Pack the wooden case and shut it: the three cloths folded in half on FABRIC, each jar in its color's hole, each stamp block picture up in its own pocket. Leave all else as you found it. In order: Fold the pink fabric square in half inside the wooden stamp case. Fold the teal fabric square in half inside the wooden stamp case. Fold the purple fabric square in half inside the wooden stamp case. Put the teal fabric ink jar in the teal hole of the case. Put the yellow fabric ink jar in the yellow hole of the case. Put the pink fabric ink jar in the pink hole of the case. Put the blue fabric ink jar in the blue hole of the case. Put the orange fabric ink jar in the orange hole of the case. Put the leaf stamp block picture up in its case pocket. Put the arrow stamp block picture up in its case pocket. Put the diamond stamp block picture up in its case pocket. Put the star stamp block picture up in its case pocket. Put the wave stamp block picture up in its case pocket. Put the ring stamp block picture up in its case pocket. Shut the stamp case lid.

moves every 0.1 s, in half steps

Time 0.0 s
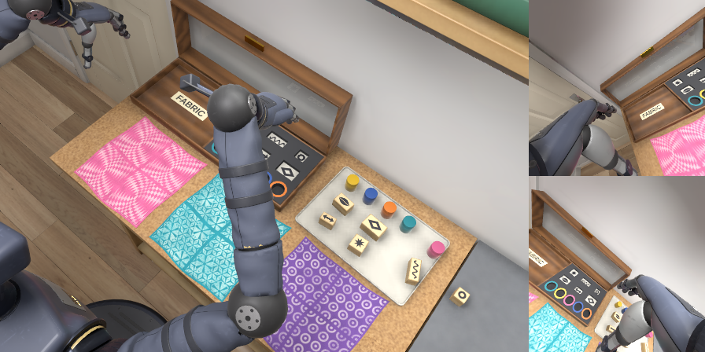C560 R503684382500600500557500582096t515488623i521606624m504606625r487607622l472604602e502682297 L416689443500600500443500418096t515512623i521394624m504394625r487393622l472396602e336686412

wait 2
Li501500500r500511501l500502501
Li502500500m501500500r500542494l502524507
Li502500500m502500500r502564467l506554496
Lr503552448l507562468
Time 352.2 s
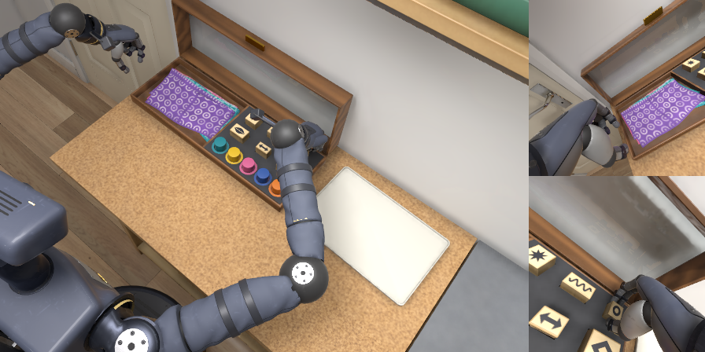C560 R531754419500600500563500578024t516527624i524567625m506566626r490543556l478542551e524714319 L419726467507600494436500423019t515477624i515430626m506457574r490459566l479461560e329708429

Rt500498500i500503500m500503500
Rt500497500i500504500m500504500
Rt500495500i500505500m500506500r500499502l500499501
Ri500503500r500500504l500498505
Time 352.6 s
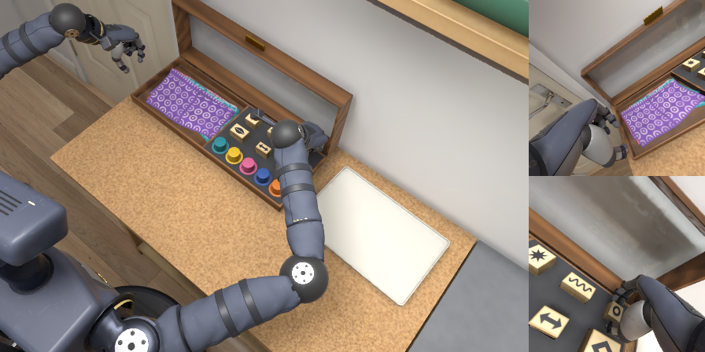C560 R531754419500600500563500578034t515522625i524572625m506571626r490542557l478541551e524714319 L419726467507600494436500423019t515477624i515430626m506457574r490459566l479461560e329708429

Ri500502500r500499504l500499504
Rr500498506l501498504
Rr500498505l501499504
Rr500499504l501499504
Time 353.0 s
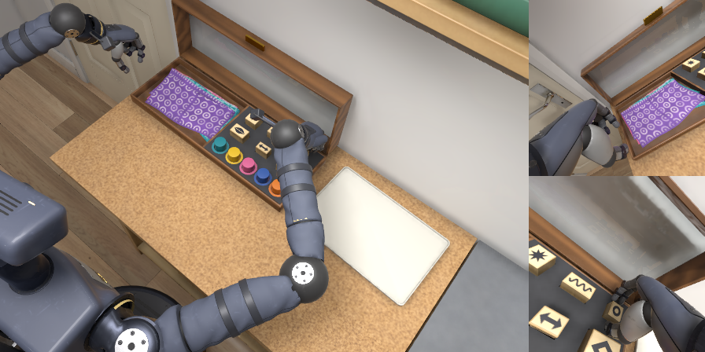C560 R531754419500600500563500578037t515521625i524573625m506573626r490540564l479539557e524714319 L419726467507600494436500423019t515477624i515430626m506457574r490459566l479461560e329708429

hold
Rr500500502
Rl500500501
hold
R500496500e499488498 L500494500
R500482500e499476498 L500482500e500482500
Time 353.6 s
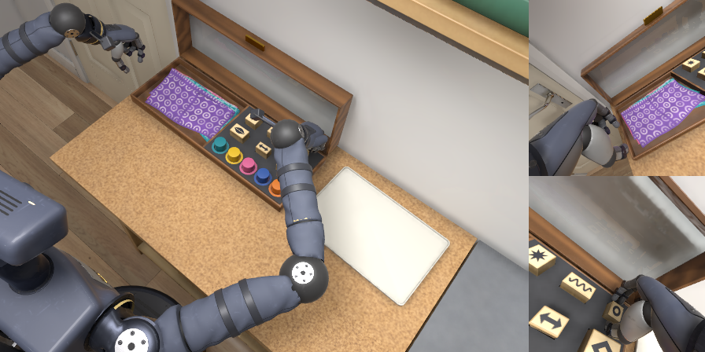C560 R531754419500600500563500578037t515520625i524573625m506573626r490540566l479539559e524713319 L419726467507600494436500423019t515477624i515430626m506457574r490459566l479461560e329708429

R500464500e500464500 L500464500e500466500
R499452498e500456500 L499454498e500456500
R499450498e500454500 L499450498e500454500
R500456500e500454500 L500454500e500456500
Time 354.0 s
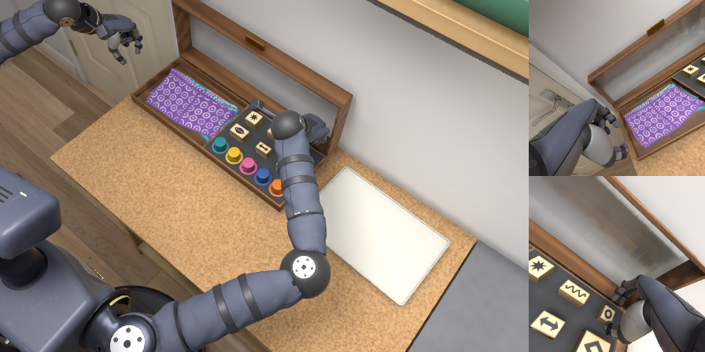C560 R531746419500600500563500578037t515520625i524573625m506573626r490540566l479539559e524704319 L419718467507600494436500423019t515477624i515430626m506457574r490459566l479461560e329700429

R500468500e500462500 L500466500e498462501
R500484500e500480500 Le497480500
L500498500
hold
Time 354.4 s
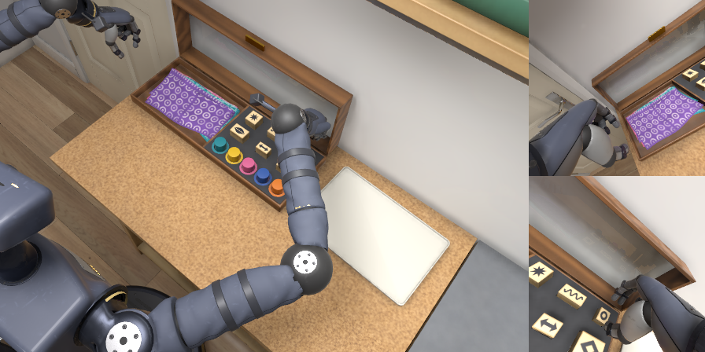C560 R531741419500600500563500578037t515520625i524573625m506573626r490540566l479539559e524699319 L419712467507600494436500423019t515477624i515430626m506457574r490459566l479461560e329695429

hold
hold
R494496489 L508492497502500499500t500496500i500504500
R489496478 L519486495504500499500t500495500i500506500
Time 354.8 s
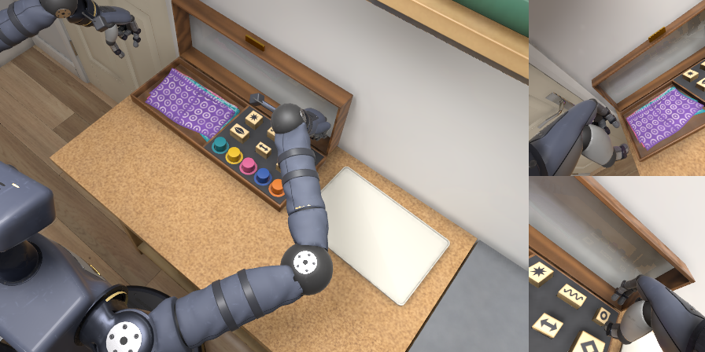C560 R530740418500600500563500578037t515520625i524573625m506573626r490540566l479539559e524699318 L420712467507600495436500423018t515476624i515430626m506457574r490459566l479461560e329694429

R481494465500502500500 L533478490506500498500t500495500i500506500
R474490449500504500500 L543470487506500498500t500496500i500506500
R467488434500504500500 L559462485509500498500t500496500
R467486424500504500500 L573458484510500497500t501500500
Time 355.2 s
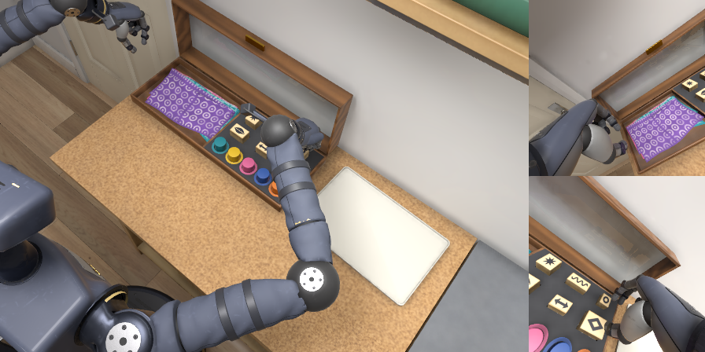C560 R525739408500600501564499577037t515520625i524573625m506573626r490540566l479539559e527698309 L429706465508600499436505423009t515471624i515437626m506457574r490459566l479461560e337691431

R477486417500504500500 L586462485512500496500t500495499i501506498m500500499r500500499
R489486413498504501500 L592468485510498497500t500498500i500501500m500499500r500501500e577466499
R500488414498504501500 L596474487509498498500e584466494
R506488415498504501500 L599476488509500498500m500500501r500500501e588472490
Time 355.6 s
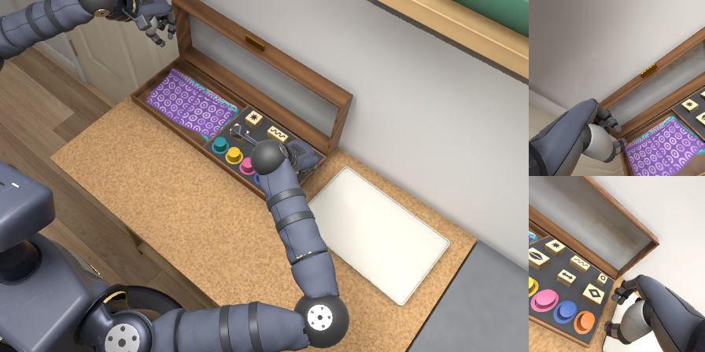C560 R522736390501600501567499574037t515520625i524573625m506573626r490540566l479539559e529698294 L448699462510599507437511423005t515468624i515440626m506456574r490460566l479461559e354684431

R507488417498504501500 L599480488509500498500i500499500e590478486
R505488418498504501500 L598482490509500498500e591480481
R505490421 L598486496508500497500
R506492425498502501500 L595490503508500497500
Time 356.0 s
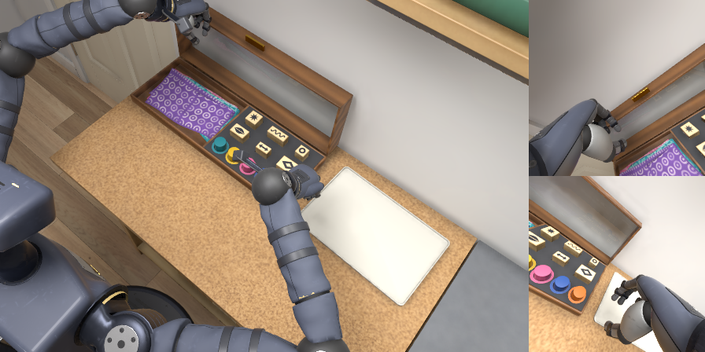C560 R524734372500600501569499573037t515520625i524573625m506573626r490540566l479539559e529701277 L470695461511599512437516424006t515468624i516439626m506456575r490460566l479461559e374680427

R503494432498504501500 L591498511
R503494438 L589504518505500496500
R501494442 L583506523
R500496447 L575508523503500498500
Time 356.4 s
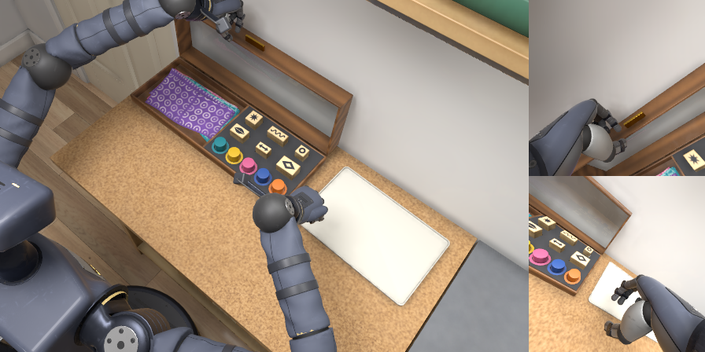C560 R524732359500600500570500571037t515520625i524573625m506573626r490540566l479539559e526704264 L489695464512598515437519425006t515468624i516439626m506456575r490460566l479461559e394681419

R500496457 L560512520503500498500
R499498466500502500500 L543516517
R497498477 L523518517
R497500487 L510516513
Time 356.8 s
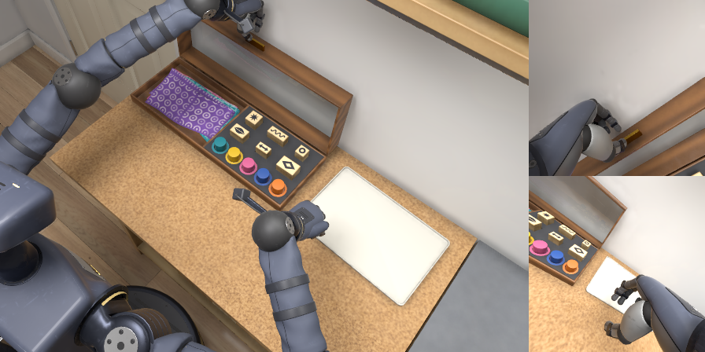C560 R524732351500600501571499571037t515520625i524573625m506573626r490540566l479539559e524707257 L499698467512598515437520425006t515468624i516439626m506456575r490460566l479461559e409684409

L503510508
R499500498
hold
hold
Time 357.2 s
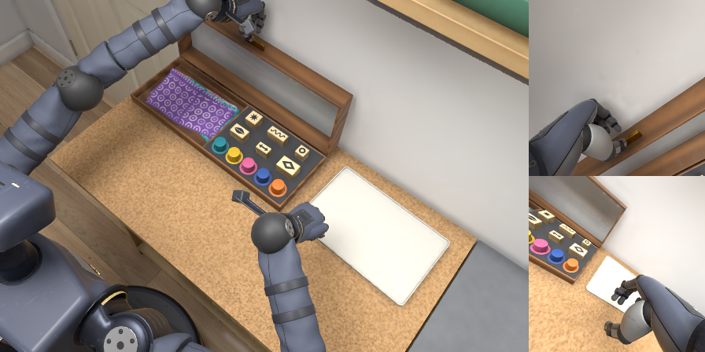C560 R524732350500600500571500571037t515520625i524573625m506573626r490540566l479539559e524707256 L499699468513598516437521425006t515468624i516439626m506456575r490460566l479461559e409684409

hold
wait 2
L500504500
L497510500
L497514500
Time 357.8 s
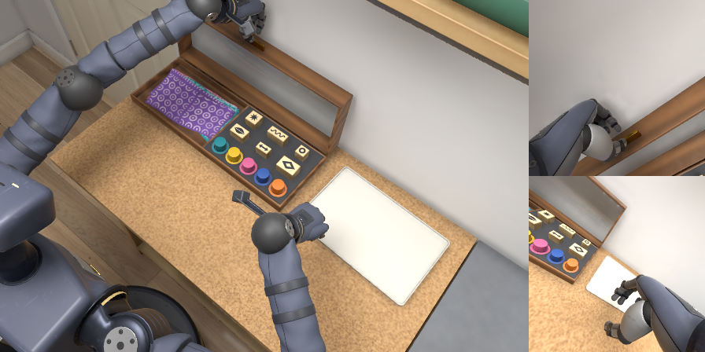C560 R524732350500600500571500571037t515520625i524573625m506573626r490540566l479539559e524707256 L499700468513598516437521425006t515468624i516439626m506456575r490460566l479461559e408685410

R498498501 L497514502
L500514500
L499512498
R500500500 L498512497500498497500
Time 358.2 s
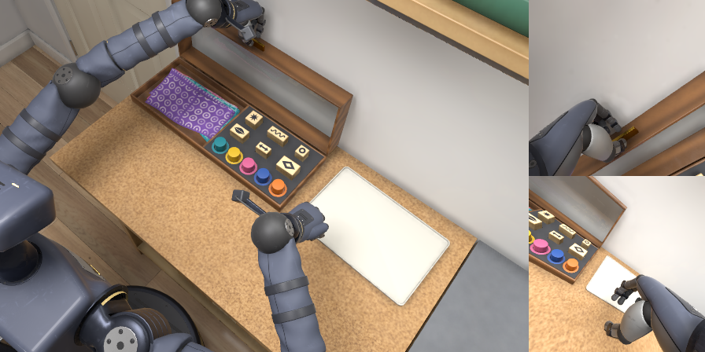C560 R524732350500600500571500571037t515520625i524573625m506573626r490540566l479539559e524707256 L499703468513598516437521425006t515468624i516439626m506456575r490460566l479461559e406686413

L495510496
L492506493500500500500
L491500492
L490498487e480490510
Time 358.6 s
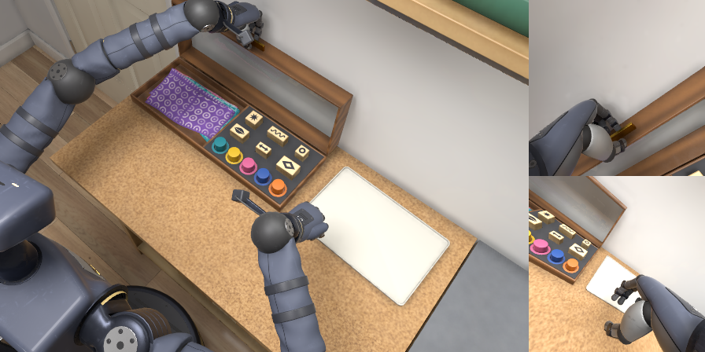C560 R524732350500600500571500571037t515520625i524573625m506573626r490540566l479539559e524707256 L498705467514598516438521425006t515468624i516439626m506456575r490460566l479461559e403687416

L489498486
L486498485
L486500485i500503499
L487500483i500504499
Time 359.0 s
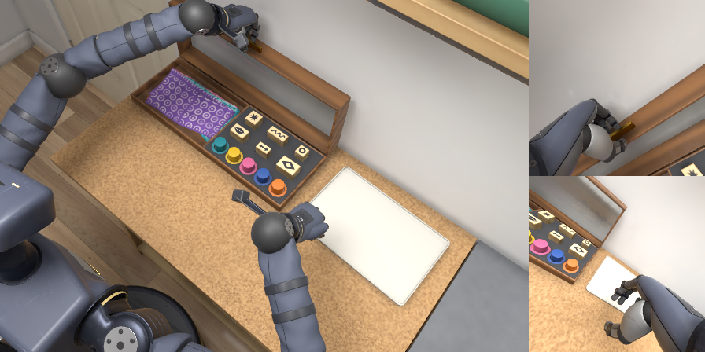C560 R524732350500600500571500571037t515520625i524573625m506573626r490540566l479539559e524707256 L495705464514598516438521425007t515468624i515436626m506456575r490460566l479461559e398685419

L484502479
L481502479i501504499
L481502479502500499500
L483502481503500498500i500504499
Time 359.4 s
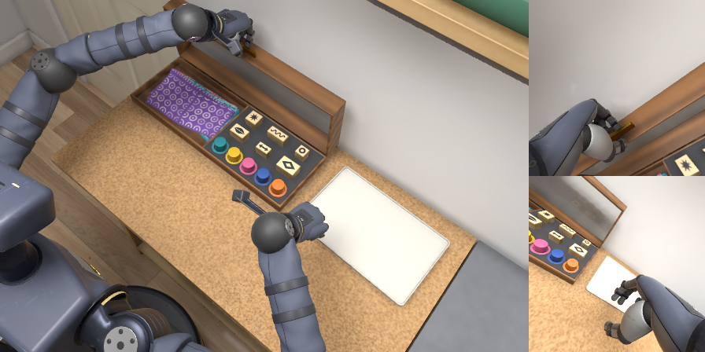C560 R524732350500600500571500571037t515520625i524573625m506573626r490540566l479539559e524707256 L492705460514598517438522425006t515468624i516438626m506456575r490460566l479461559e392685422

L485502484506500495500i500504499
L486502485505500494500
L488502484505500494500
L488502484506500495500e473494508
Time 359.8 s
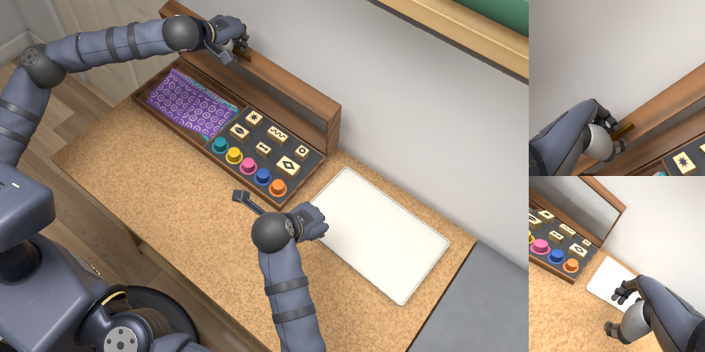C560 R524732350500600500571500571037t515520625i524573625m506573626r490540566l479539559e524707256 L489706457517596521439527426005t515468624i515439625m506456575r490460566l479461559e386685425

L486504485508500494500e473492508
L488504484508500494500
L486504485506500495500
L487504487506500495500
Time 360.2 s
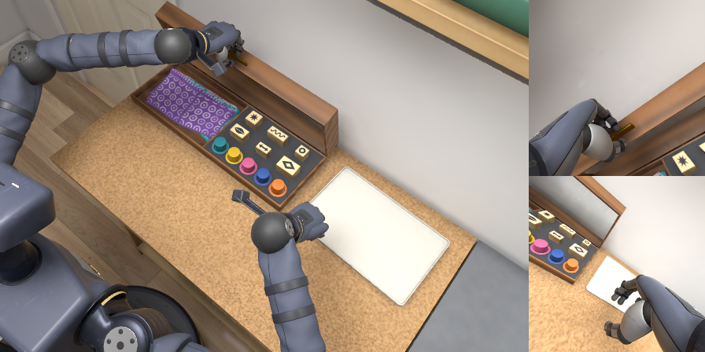C560 R524732350500600500571500571037t515520625i524573625m506573626r490540566l479539559e524707256 L487706454522594526440534427005t515468624i516439625m506456575r490460566l479461559e381684426

L487504487506500495500i500502500
L489504486505502494500
L490504487505502494500i500501500
L494504492
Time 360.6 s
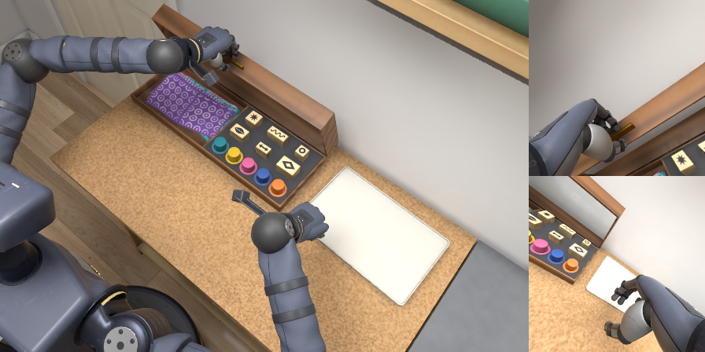C560 R524732350500600500571500571037t515520625i524573625m506573626r490540566l479539559e524707256 L485707451526591531442541430005t515468624i515439626m506456575r490460566l479461559e377684428

hold
Li500501499
hold
hold
hold
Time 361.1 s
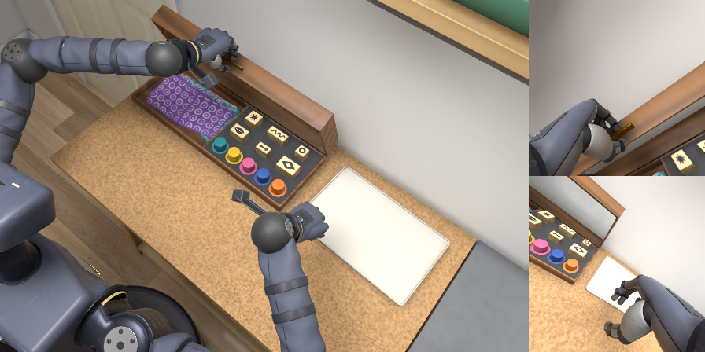C560 R524732350500600500571500571037t515520625i524573625m506573626r490540566l479539559e524707256 L484707451527591531442541430005t515468624i516439625m506456575r490460566l479461559e377685428

L495500494503500498500
L492504489506498495500
L486506485509498496500i500501500
L485508484509500496500
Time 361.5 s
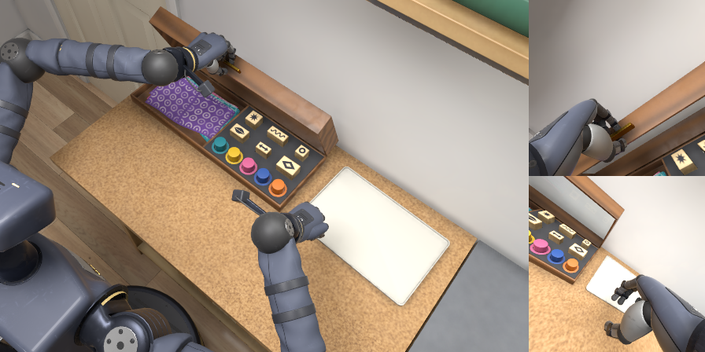C560 R524732350500600500571500571037t515520625i524573625m506573626r490540566l479539559e524707256 L483708449529589535443545431005t515468624i515439625m506456575r490460566l479461559e375685429

L485508484508500494500i499500500
L485510484507500492500
L485510484510500493500e485500504
L485510484510500493500i500501500
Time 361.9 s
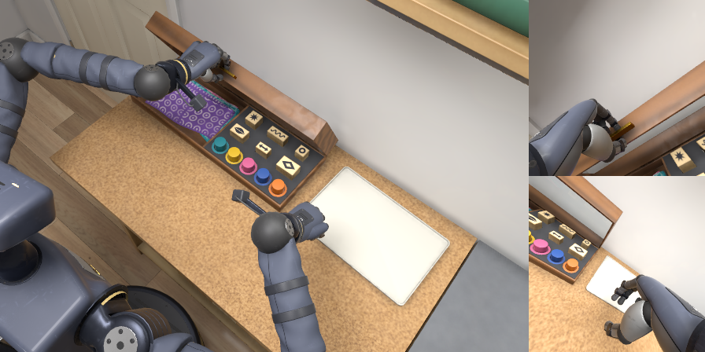C560 R524732350500600500571500571037t515520625i524573625m506573626r490540566l479539559e524707256 L480710446534585542446553435006t515468624i515438625m506456575r490460566l479461559e372686430

L487508483510500493500
L487512483508500494500
L486512485508500494500
L486512485510500493500
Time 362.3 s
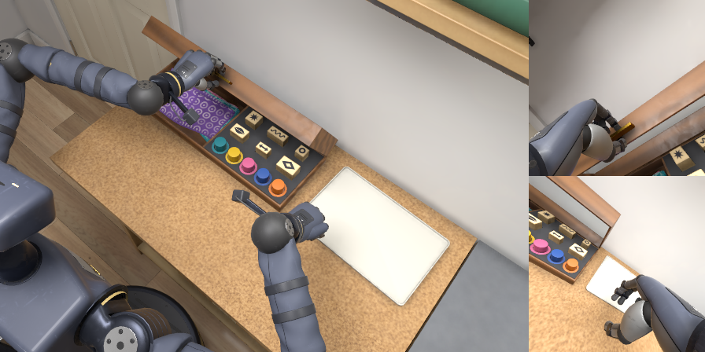C560 R524732350500600500571500571037t515520625i524573625m506573626r490540566l479539559e524707256 L477712442538580547449560439006t515468624i515439626m506456575r490460566l479461559e369687431

L488512484508500491500
L488512484507500492500
L488512484508500494500
L486514485510500493500e494506502
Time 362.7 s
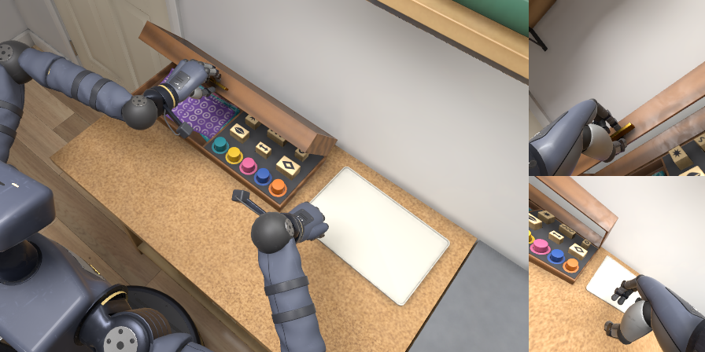C560 R524732350500600500571500571037t515520625i524573625m506573626r490540566l479539559e524707256 L475715439542574552453567443006t515468624i515439625m506456575r490460566l479461559e368690432

L486516485510500493500
L487514487510500493500
L489514486508500494500
L489514486508500494500i500499500
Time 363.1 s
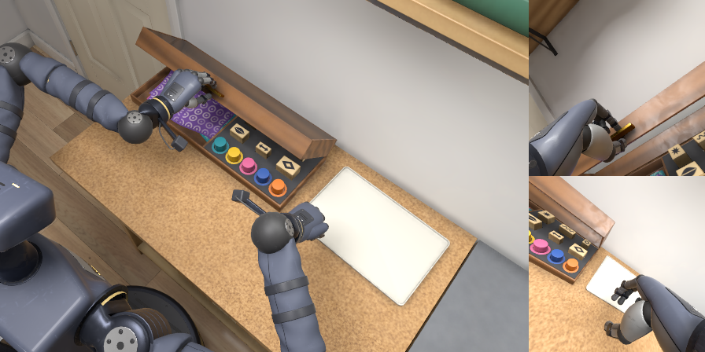C560 R524732350500600500571500571037t515520625i524573625m506573626r490540566l479539559e524707257 L472717436546569556456573447005t515468624i515439625m506456575r490460566l479461559e367692432

L489516486510500493500
L489516486510500493500
L490514490507500492500
L493510490505500494500
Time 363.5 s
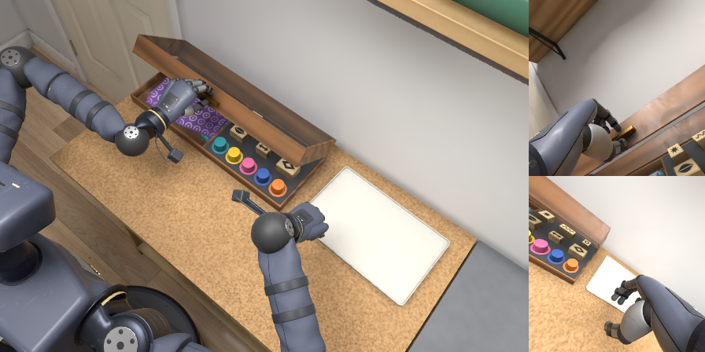C560 R524732350500600500571500571037t515520625i524573625m506573626r490540566l479539559e524707257 L470720434549563560460578452006t515468624i516439625m506456575r490460566l479461559e367696433

L495506494503500498500
hold
hold
Lt500499500
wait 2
Li501497500
Li501494501
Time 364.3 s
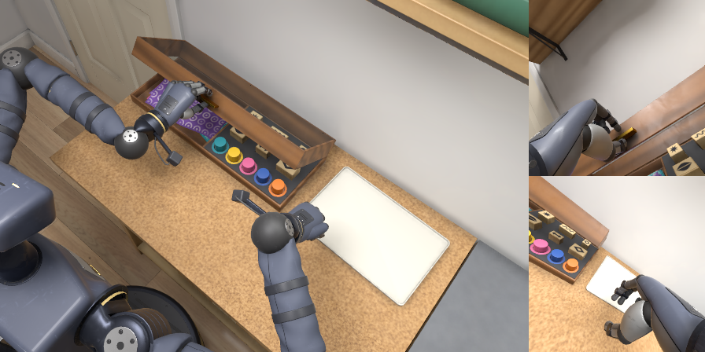C560 R524732350500600500571500571037t515520625i524573625m506573626r490540566l479539559e524707257 L470721433550562561461579453006t515469625i516438625m506456575r490460566l479461559e367696433

Li501493502
Li501493501
Li502493501
Li502493501
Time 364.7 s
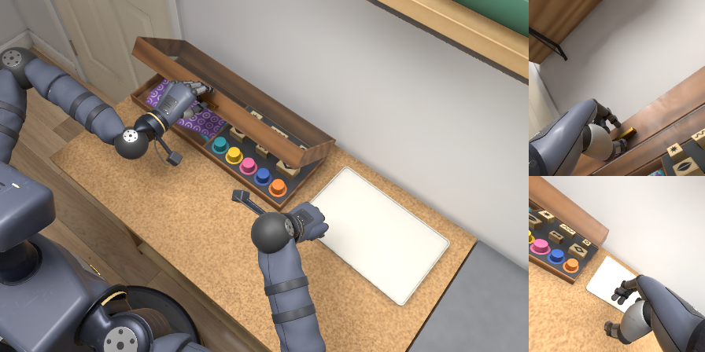C560 R524732350500600500571500571037t515520625i524573625m506573626r490540566l479539559e524707257 L470721433550562561461579453011t515469625i517429627m506456575r490460566l479461559e367696433

Li502493501
Li502493501
Li501493500
Li501493500
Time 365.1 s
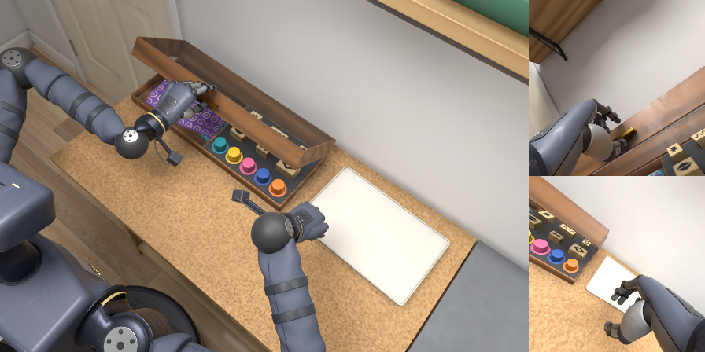C560 R524732350500600500571500571037t515520625i524573625m506573626r490540566l479539559e524707257 L470721433550562561461579453015t515469625i520421628m506456575r490460566l479461559e367696433

Li500493500
Li500493500
L500502500i500493499
L495508496502500499500i500493499
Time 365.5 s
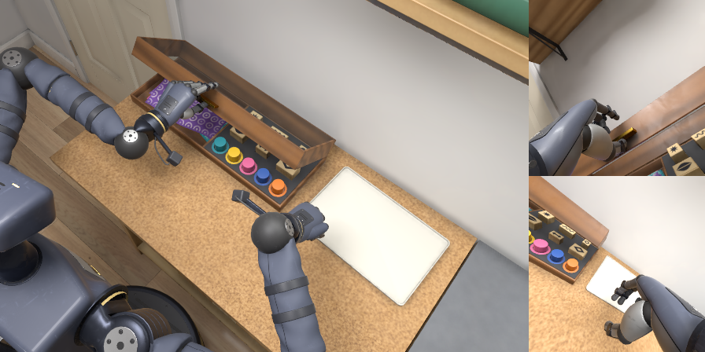C560 R524732350500600500571500571037t515520625i524573625m506573626r490540566l479539559e524707257 L470721433550562561461579453019t515469625i520412628m506456575r490460566l479461559e367696433

L491516492503500498500i501493499e503504500
L489522488505502496500i501493499
L489524486504502495500i501493499
L487524487504500495500i500494499
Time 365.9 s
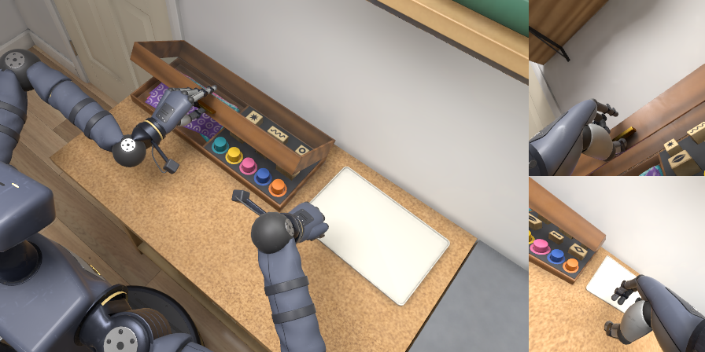C560 R524732350500600500571500571037t515520625i524573625m506573626r490540566l479539559e524707256 L468724432552559562462581455023t515468625i521404627m506456575r490460566l479461559e367699434

L489526486505500496500i500494499
L490526487i500494498
L490526487502500499500e506512501
L490526490i500498500e507510500
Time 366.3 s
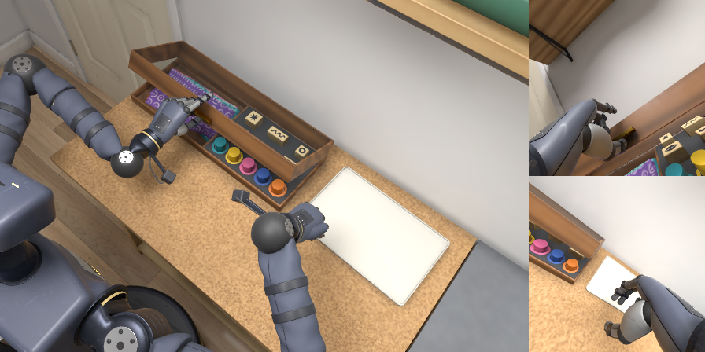C560 R524732350500600500571500571037t515520625i524573625m506573626r490540566l479539559e524707257 L466730429553556564464583457028t515468625i521395624m506456575r490460566l479461559e369703434

L490526490i500499500
L491526492
L493528490
L493528490
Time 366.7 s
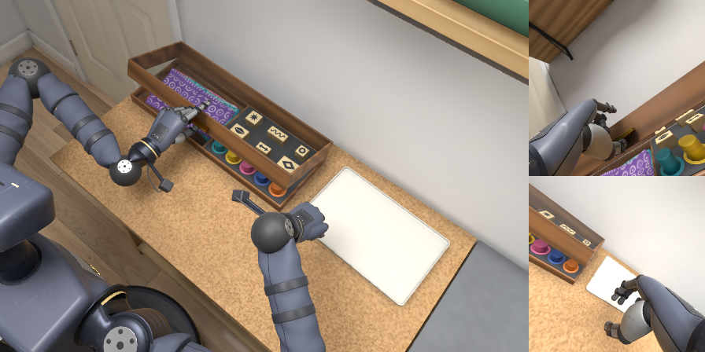C560 R524732350500600500571500571037t515520625i524573625m506573626r490540566l479539559e524707256 L464736426553556564464583457029t515469625i521394624m506456575r490460566l479461559e370706435

L494528492
L495528494e507514500
L495528494e507514500
L495526494e509512498
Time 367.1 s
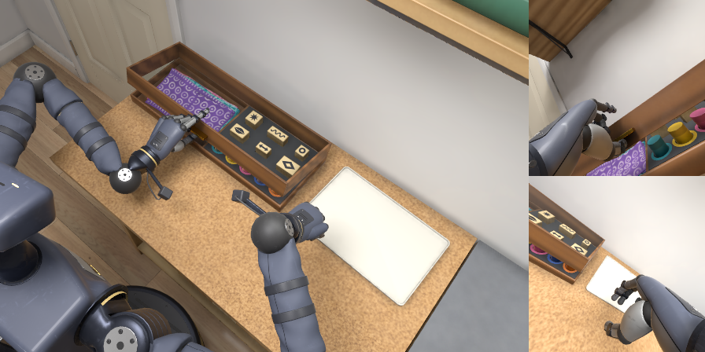C560 R524732350500600500571500571037t515520625i524573625m506573626r490540566l479539559e524707257 L462742425553556564464583457029t515469625i521394624m506456575r490460566l479461559e371710435

L496520495
L498510497
hold
L500500500
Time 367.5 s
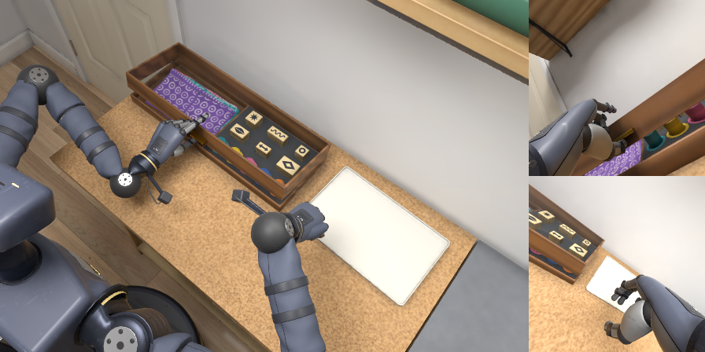C560 R524732350500600500571500571037t515520625i524573625m506573626r490540566l479539559e524707256 L462745424553556564464583457029t515469625i521394624m506456575r490460566l479461559e372711434

hold
hold
L497504500
L497510500
L499514498
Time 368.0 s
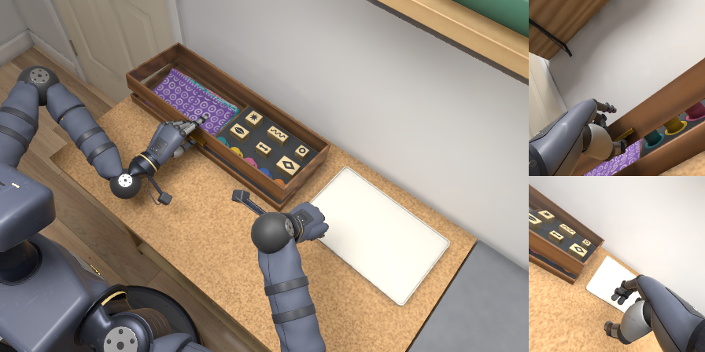C560 R524732350500600500571500571037t515520625i524573625m506573626r490540566l479539559e524707256 L462746424553556564464583457029t515469625i521394624m506456575r490460566l479461559e372712435

L499514498
L499512498
L499510498
L500508500
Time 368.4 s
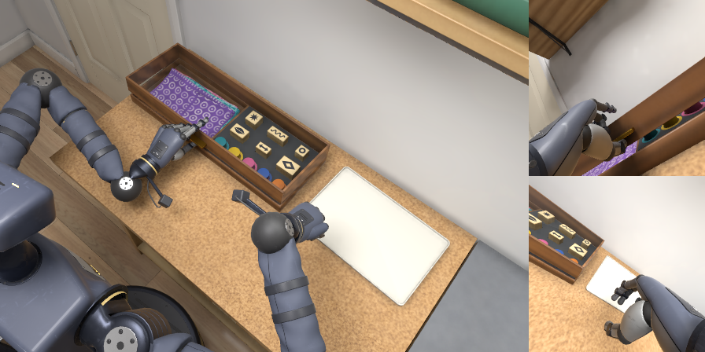C560 R524732350500600500571500571037t515520625i524573625m506573626r490540566l479539559e524707256 L462749424553556564464583457029t515469625i521394624m506456575r490460566l479461559e372714434

L500508500
L499508498
L499508498
L499506498
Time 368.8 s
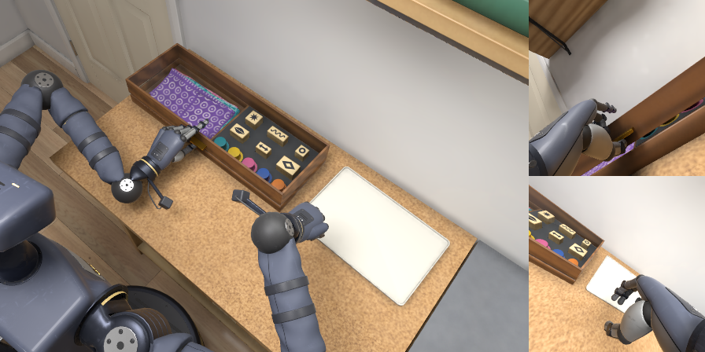C560 R524732350500600500571500571037t515520625i524573625m506573626r490540566l479539559e524707256 L461751424553556564464583457029t515469625i521394624m506456575r490460566l479461559e372715434

L500506500
L500504500
L499504498
L499504498
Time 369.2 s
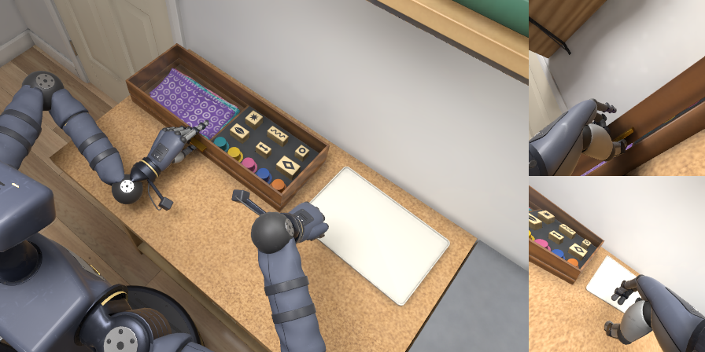C560 R524732350500600500571500571037t515520625i524573625m506573626r490540566l479539559e524707256 L461752424553556564464583457029t515469625i521394624m506456575r490460566l479461559e373716434

L500506500e504498499
L500504500
L499502498
L499502498
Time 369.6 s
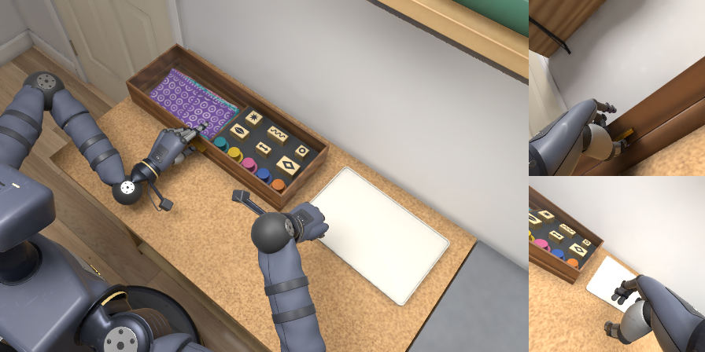C560 R524732350500600500571500571037t515520625i524573625m506573626r490540566l479539559e524707257 L461753423553556564464583457029t515469625i521394624m506456575r490460566l479461559e373716434

hold
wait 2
L500502500
L497504500
L492504493
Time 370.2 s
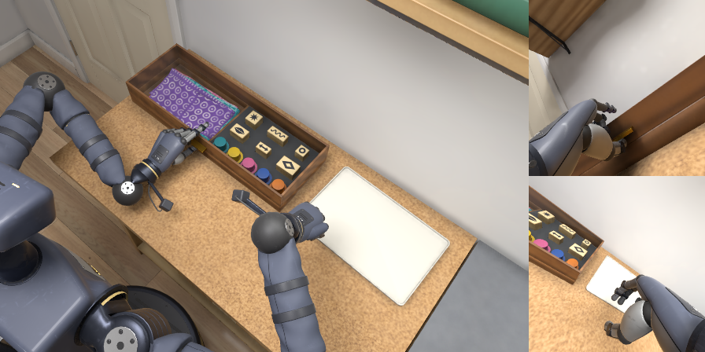C560 R524732350500600500571500571037t515520625i524573625m506573626r490540566l479539559e524707257 L461754423553556564464583457028t515468625i521394624m506456575r490460566l479461559e373717434

L486502485
L483500481
L483498481
L484488482497500502500e498490501
